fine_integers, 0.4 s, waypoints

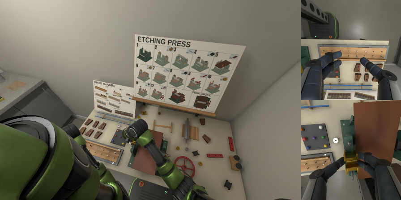R 329 191 1040, 2 -9 -100, 0 -100 9, 23, tips 0 -20 144, 12 20 146, -12 20 146. L 191 495 1080, -7 0 -100, 7 100 0, 44, tips 0 31 145, 12 -30 146, -12 -30 146. Base. Camera 106 22 1776, 62 17 -77, 26 -97 0
32851,19149,104021,30516,48,261,2317,0,-2012,14425,1152,2009,14633,-1152,2020,14585,19104,49462,107999,-1100,-30647,27,4398,0,3120,14536,1151,-2996,14630,-1152,-2980,14643,0,0,0

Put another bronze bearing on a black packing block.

32882,19118,103044,30518,50,262,826,0,-241,13708,1152,332,14048,-1152,461,14014,19109,49462,107993,-1100,-30648,24,4403,0,3159,14505,1152,-3047,14659,-1151,-2957,14650,1,6,0
